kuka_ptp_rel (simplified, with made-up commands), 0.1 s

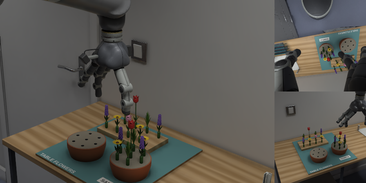R joints 10 15 13 93 -28 86 -103, 581 7 1229, -1 0 -100, 15 99 0, 125, tips 0 -77 176, 30 124 157, 0 72 178, -30 124 157. Torso joints 841. Base. Camera -189 -878 1724, 65 66 -37, 72 -70 3

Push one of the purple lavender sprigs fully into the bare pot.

PTP_REL {A1 -1.51, A2 1.70, A3 0.02, A4 -1.88, A5 -0.75, A6 0.02, A7 3.43}
GRIP(108.2)
SET_thumb({thumb_x 0.0, thumb_y 2.1, thumb_z 0.1})
SET_middle({middle_x 0.0, middle_y -3.4, middle_z -0.1})
